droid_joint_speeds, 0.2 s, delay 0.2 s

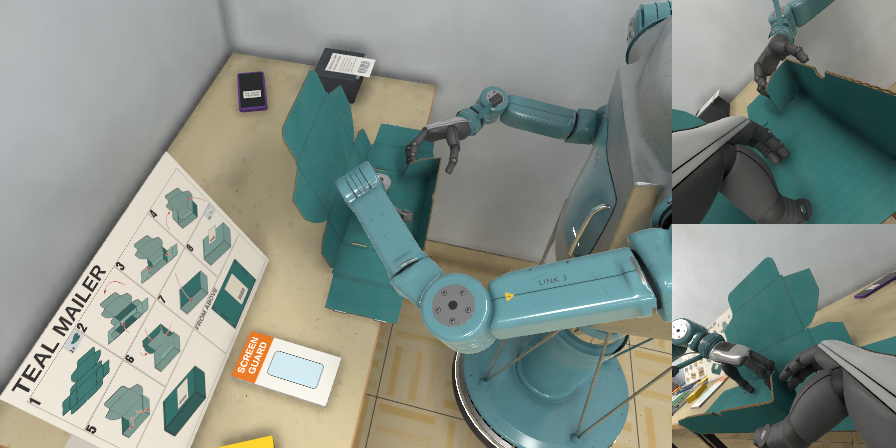R joints -5 17 5 111 89 -54 9, 420 -140 835, 0 97 -24, 100 0 0, 61, tips 15 9 125, 21 85 125, 4 84 125. L joints 71 18 -73 76 86 -60 -44, 514 -5 797, 0 -1 -100, 0 100 -1, 57, tips 16 -13 124, 21 -84 125, 4 -86 125. Torso joints 249. Base. Camera 427 672 1630, 15 -60 -79, -97 -25 0

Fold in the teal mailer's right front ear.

[-0.06, -0.08, -0.10, 0.04, -0.11, 0.08, -0.02, 0.47, 0.001, 0.012, 0.000, 0.000, -0.018, 0.000, -0.003, 0.015, 0.000, 0.00, 0.00, 0.00, 0.00, 0.00, 0.00, 0.00, 0.35, 0.000, 0.000, 0.000, 0.000, 0.000, 0.000, 0.000, 0.000, 0.000, 0.000, 0.000, 0.000, 0.00]
